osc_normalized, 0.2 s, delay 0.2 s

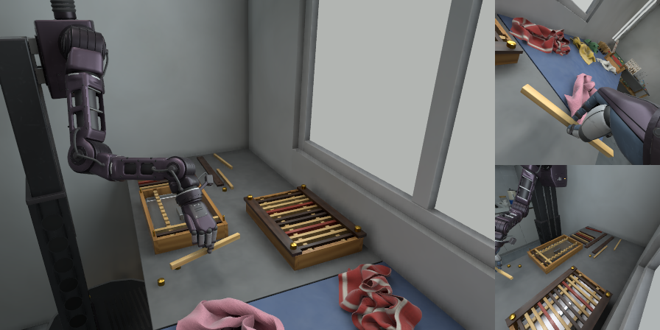R 213 -605 111, 0 0 -100, 9 -100 0, 0, tips 12 29 105, 13 47 106, 5 37 55, -8 34 50, -17 32 46. Base. Camera -58 -1254 614, 47 79 -38, 86 -51 -1

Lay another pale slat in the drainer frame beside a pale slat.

[0.011, 0.078, 0.002, -0.002, 0.002, 0.221, 1.00, 0.000, 0.000, 0.000, 0.000, 0.000, 0.000, 0.000, 0.000, 0.000, 0.000, 0.000, 0.000, 0.000, 0.000, 0.000, 0.000, 0.000, 0.000]
